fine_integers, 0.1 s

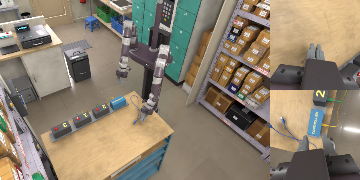R 476 15 250, 35 10 -93, 8 -99 -8, 40. L 564 347 95, 54 -2 -84, 66 -61 44, 7. Base. Camera 1378 819 1358, -58 -41 -70, -62 78 5
47570,1537,24967,-29959,-924,-5477,3976,56404,34737,9541,24986,12253,7193,678,0,0,0

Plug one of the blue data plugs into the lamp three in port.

47439,8241,24173,-29046,-3058,-5279,3976,55244,34033,10378,22787,11241,7508,0,0,8,-3
